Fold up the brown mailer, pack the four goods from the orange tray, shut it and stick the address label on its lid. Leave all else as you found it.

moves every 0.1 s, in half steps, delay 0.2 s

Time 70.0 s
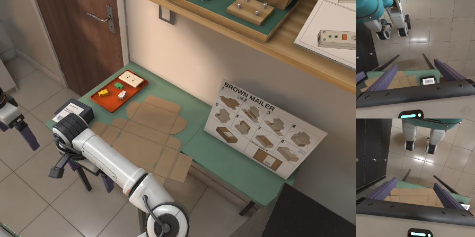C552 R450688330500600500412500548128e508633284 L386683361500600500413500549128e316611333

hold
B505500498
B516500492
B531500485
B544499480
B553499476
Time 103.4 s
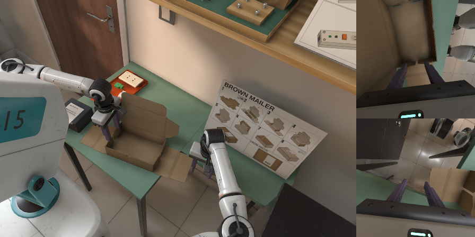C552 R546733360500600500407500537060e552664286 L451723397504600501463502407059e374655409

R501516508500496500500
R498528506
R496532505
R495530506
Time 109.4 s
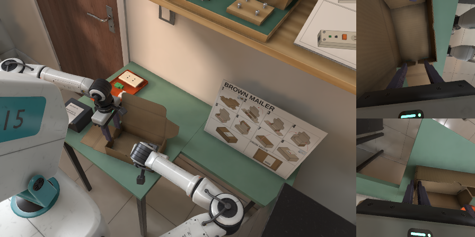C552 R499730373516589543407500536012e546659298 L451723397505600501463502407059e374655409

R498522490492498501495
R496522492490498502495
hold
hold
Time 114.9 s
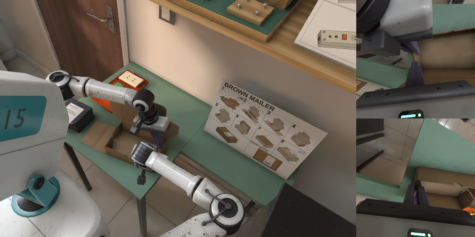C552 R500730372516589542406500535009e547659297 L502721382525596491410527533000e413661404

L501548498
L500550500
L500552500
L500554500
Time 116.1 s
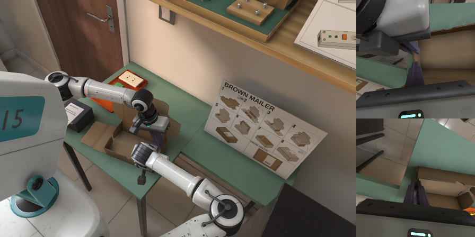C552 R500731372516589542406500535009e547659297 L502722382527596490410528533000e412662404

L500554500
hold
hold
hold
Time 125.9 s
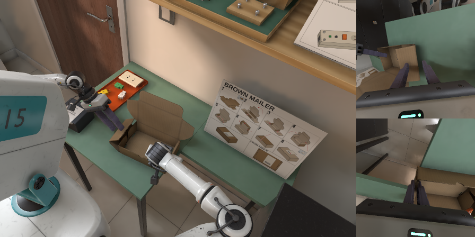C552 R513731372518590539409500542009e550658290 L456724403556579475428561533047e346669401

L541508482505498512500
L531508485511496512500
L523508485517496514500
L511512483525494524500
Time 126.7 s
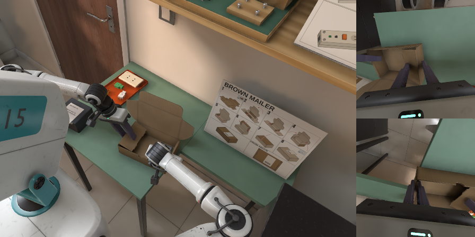C552 R513731372518590539409500541009e550658290 L468726395534594501414531539043e369662409

L488524487537498518490
L484522491528498511487
L487520491520500504476
L485520493509500502500
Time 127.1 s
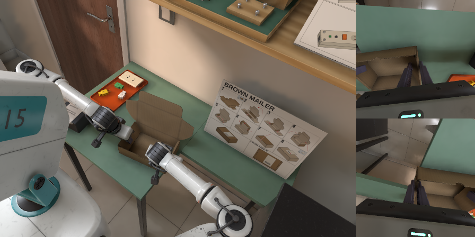C552 R513731372518590539409500541009e550658290 L466729394518593531409504541023e388656409

L491520489499502502500
L491520492497502503500
L491522492
hold
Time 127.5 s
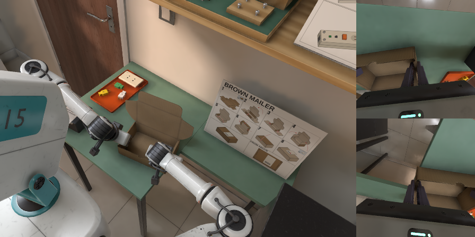C552 R513731372517590539408500540009e550658290 L464730394518590540408501540010e391655409

L494520492
hold
hold
hold
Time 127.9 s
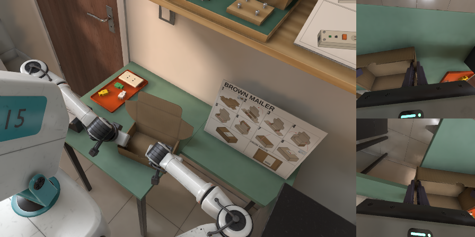C552 R513731372517590539408500540009e550658290 L464730394519589541409500540008e391655409

hold
hold
hold
hold
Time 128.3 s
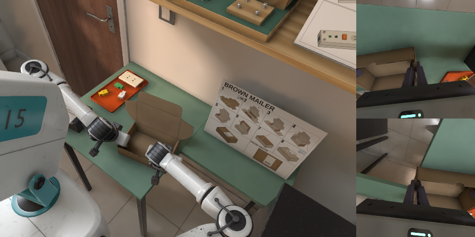C552 R513731372517590539408500540009e550658290 L464730394518589541409500540008e392655409

R501516498499502502521
R502512501
R502506501
R500492506
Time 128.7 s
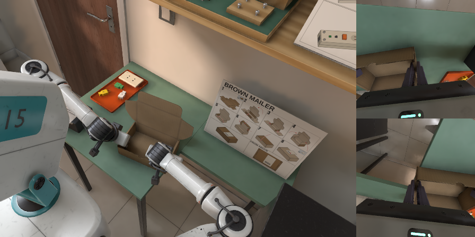C552 R513731372517590539408500540009e550658290 L464730394518589541409500540008e392655409

R494460492
R488436480499500502470
R478428486493500505500
R466436506488500511500
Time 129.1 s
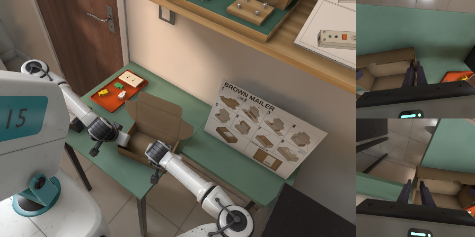C552 R512727370517591539409500541030e550657289 L464730394518589541409500540008e392655409

R456454531482498519500
R447470550476496525500
R445478558474496525500
R444482560476498525500
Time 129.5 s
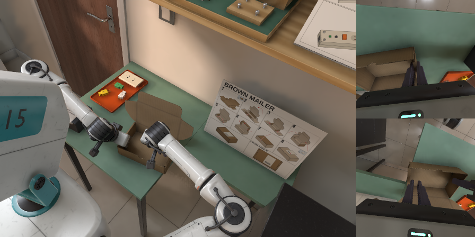C552 R504714373507596529409494540002e547650293 L464730393518589541409500540008e392655409

R441486557479498524500
R439492556483498520500
R438500555491498516500
R436510551498500512500
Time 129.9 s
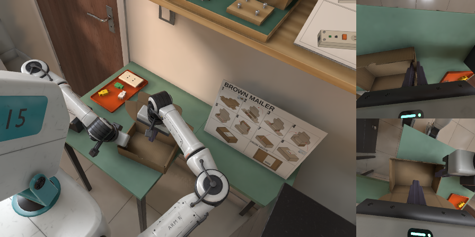C552 R491710386487599511410484540000e536651311 L464730393518589541409500540008e392655409

R434516549504502508500
R434518546505500507500
R442530540505500507500
R453540534
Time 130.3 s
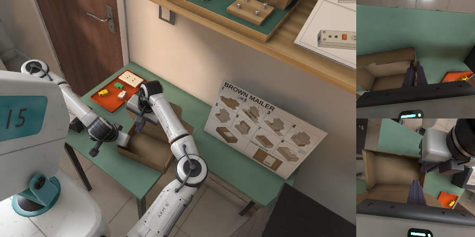C552 R476712397479597509411477540000e524654323 L464730393518589541409500540008e392655409

R476528519
R492510506502500501500
hold
hold
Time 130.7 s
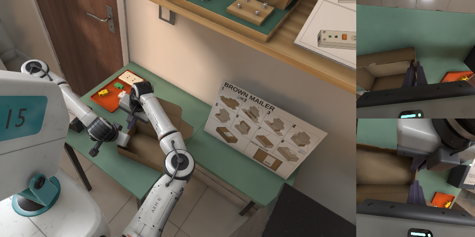C552 R468718403477597510412475540000e516658328 L464730393518589541409500540008e392655409

hold
hold
R500500500
R500498497
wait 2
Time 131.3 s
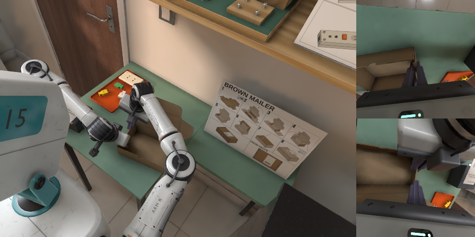C552 R468718403476597511412474539000e516658328 L464730393518589541409500540008e392655409

hold
R500510503 L495520493493502502506
R499520502
R499524502 L496520492
R502522501 L496522492
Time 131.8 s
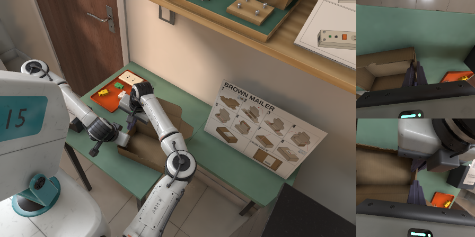C552 R468718402476597511412474539000e517659328 L464730393518589541409500541008e392655409

R502514501
L496522492495502503506
hold
L498520493
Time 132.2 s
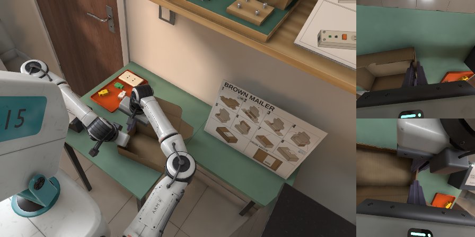C552 R468721402476596511412474539000e517660328 L464730393518590541409500541008e392655409

hold
hold
R500522500
R500532500
R500538500
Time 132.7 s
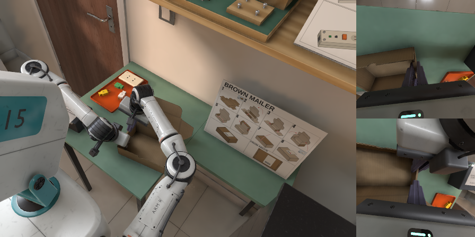C552 R468721402476596511412474539000e517660328 L464730393518590540409500541009e392655409

R500544500 L498518493494502500506
R499544502
R499546502
R500548500
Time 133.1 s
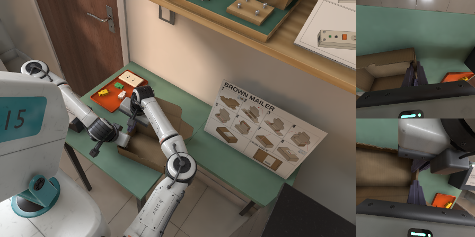C552 R468722402475596511412473539000e517661328 L463731393518590540408500540010e392656409

R500550500
hold
R500552500
hold
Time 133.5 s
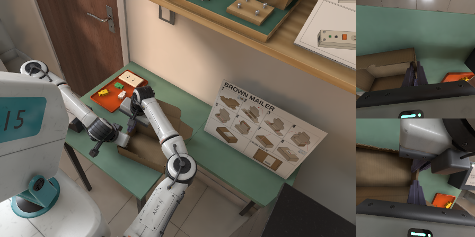C552 R468722402475596512412472539000e517661328 L463731393518590540408500540009e391656409

hold
hold
hold
hold
R499554502 L498514493
R499556502 L500516494
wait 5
R500540497 L500512497496502502521
R500524494498498496500 L500510497
R499508492 L500506500
